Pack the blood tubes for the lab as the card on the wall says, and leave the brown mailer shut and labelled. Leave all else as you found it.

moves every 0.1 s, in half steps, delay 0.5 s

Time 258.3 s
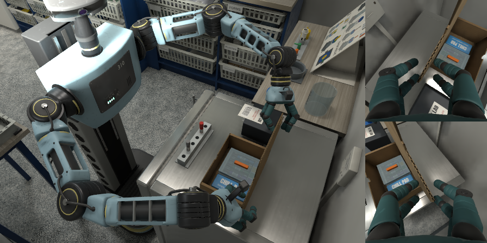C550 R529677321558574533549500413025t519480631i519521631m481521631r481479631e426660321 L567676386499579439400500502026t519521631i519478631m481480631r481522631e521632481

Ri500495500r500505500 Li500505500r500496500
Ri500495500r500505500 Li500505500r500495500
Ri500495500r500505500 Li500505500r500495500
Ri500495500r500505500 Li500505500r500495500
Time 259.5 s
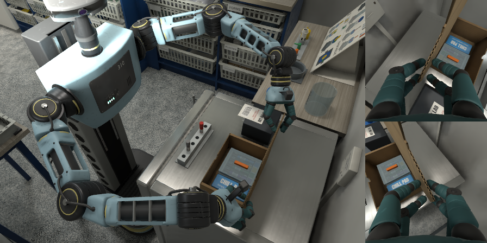C550 R529677321558574533549500413004t519484631i519504630m481516631r481496630e426660321 L567676386499579439400500502009t519518631i519493631m481482632r481507631e521632481

R494498506500512498500 L492498503500490500500i500513492m500516493r500487492
R487498511500524498500 L486498507500478500500i500513493r500487493
R481498519500540500500 L475498510500462500500
R476498529500552500500 L467500510500448500500
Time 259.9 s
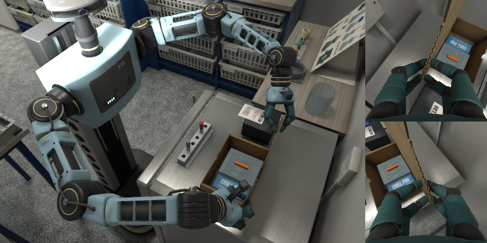C550 R529677321558574533549500413000t519487630i519502629m481512630r481498629e426660321 L567676386499579439400500502000t519514630i519498629m481487630r481502629e521632481

R474500534502560498500 L461500510498440500500
R475500540502564498500 L458502505498436500500
R481500543502566498500 L456502501498436502500
R487500545502568500500t500509497i500489494m500486494r500510495 L456502493498434502500
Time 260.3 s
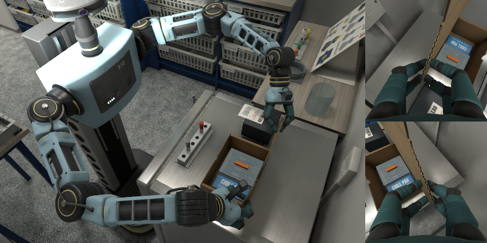C550 R528677322561574528543500410000t519487630i519502629m481512630r481498629e422662319 L566676386503579439400500495000t518514630i519498629m481487630r481502629e520630484

R495500546500568498500t500509496i500487493m500484493r500512493 L457502489498434500500
R499500548500566496500t500509496i500486492r500513492 L457502483498434500500e485458449
R503502548498566494500i500485491r500514492 L459502479498434498500e488468437
R505502548497564490500i500485492e560516536 L462502475496436496500t500493498i500514492r500486492
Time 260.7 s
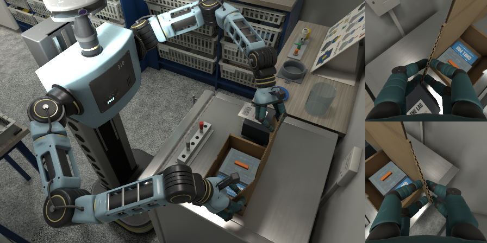C550 R524677326567574507511499401000t519487630i519502629m481513630r481498629e416664317 L561676387523579443407501464000t518514629i519498629m481487630r481502629e518623489

R507504545495558486500r500515491 L462506473493440491500
R505508542491550479500t500506498r500516491e546512531 L464508476491446489500i500516491
R502510534489538479500t500504498e531498518 L467510480489456487500t500495498r500485491
R500510528489526481500i500482490r500516491e520488507 L473510486491468487500t500496498
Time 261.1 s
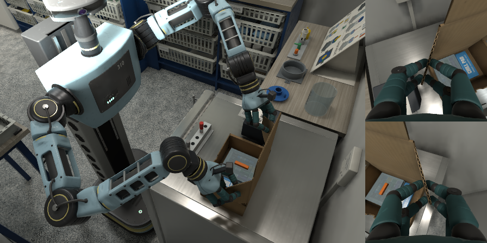C550 R523677332565574482474500403000t519489629i519504629m481511630r481497629e420665319 L555676386542578454426500433000t519511629i519497629m481488630r481502629e515615483

R499506518493514488500t500503499r500515491e512486503 L483508491
Lm500513494
L494502496500498498500t500497499i500518490
Rt500502499m500487494r500517491
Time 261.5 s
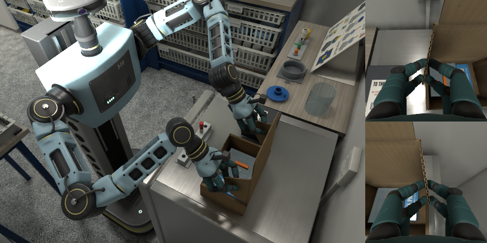C550 R523678338562567460445501417000t519492628i519506630m481510630r481497629e427667324 L550677383558575468452499412000t519509629i519495630m481489630r481503629e513611472

Ri500480489 Lt500498499
hold
R500502504496500500500r500517490 L494504498500502498500
R496508506492500493500e496496496 L490508499496502494500i500519489
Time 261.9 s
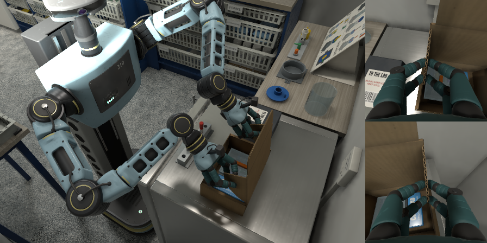C550 R523679340563561452437503422000t519492628i519507631m481510630r481496629e428665324 L548678382565571472462498407000t519509628i519494630m481490629r481504629e512611469

R491512509489500485500i500480488e489496491 L488512501495500490500
R489516511483500479500t500502500r500516491e485484485 L486516503493500486500
R489518515482500475500i500479488m500488494e491450479 L484518503491500483500
R489520515480502473500e505404480 L482520505489502481500
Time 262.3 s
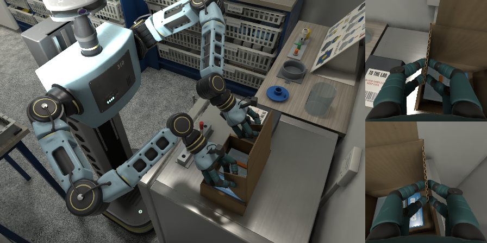C550 R523679340563561451437503423000t519492628i519507631m481510630r481496629e428665324 L548678382566570472463498407000t519509628i519494630m481490629r481504629e512611469

R487522513482504473500e523372491 L484520507489504479500r500483490
R488522507484508473500t500501500i500478487m500489495e537362510 L485520509491508479500m500512495
R486520501486514473500e546380527 L489518509493510480500
R486516497490520475500e552414539 L491516509493510480500t500499500
